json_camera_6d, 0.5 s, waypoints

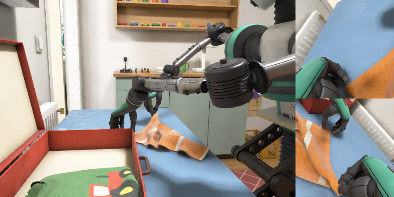R 28 66 1071, 0 99 16, -89 7 -46, 0, tips 16 45 123, 22 55 127, 5 40 122, -13 47 121, -28 49 109. L -82 133 888, 1 99 15, 77 8 -64, 28, tips 15 -26 124, 21 -68 125, 4 -68 125, -13 -69 122, -28 -71 109. Base. Camera 304, 1 -99 -17
{"right": {"position": [0.028, 0.066, 1.071], "rotation": [0.462, 0.146, -0.875, -0.887, 0.075, -0.456], "gripper": 0.000, "thumb": [0.016, 0.045, 0.123], "index": [0.022, 0.055, 0.127], "middle": [0.005, 0.040, 0.122], "ring": [-0.013, 0.047, 0.121], "little": [-0.028, 0.049, 0.109]}, "left": {"position": [-0.082, 0.133, 0.888], "rotation": [0.641, -0.121, 0.758, 0.768, 0.083, -0.635], "gripper": 0.028, "thumb": [0.015, -0.026, 0.124], "index": [0.021, -0.068, 0.125], "middle": [0.004, -0.068, 0.125], "ring": [-0.013, -0.069, 0.122], "little": [-0.028, -0.071, 0.109]}, "base": [0.000, 0.000, 0.000]}

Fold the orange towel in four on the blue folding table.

{"right": {"position": [0.028, 0.067, 1.071], "rotation": [0.448, 0.147, -0.882, -0.894, 0.072, -0.442], "gripper": 0.000, "thumb": [0.021, 0.081, 0.101], "index": [0.018, 0.029, 0.114], "middle": [0.005, 0.036, 0.119], "ring": [-0.013, 0.047, 0.121], "little": [-0.028, 0.049, 0.109]}, "left": {"position": [-0.080, 0.143, 0.890], "rotation": [0.640, -0.122, 0.759, 0.768, 0.087, -0.634], "gripper": 0.026, "thumb": [0.015, -0.028, 0.124], "index": [0.021, -0.066, 0.125], "middle": [0.004, -0.066, 0.125], "ring": [-0.013, -0.066, 0.122], "little": [-0.027, -0.068, 0.109]}, "base": [0.000, 0.000, 0.000]}
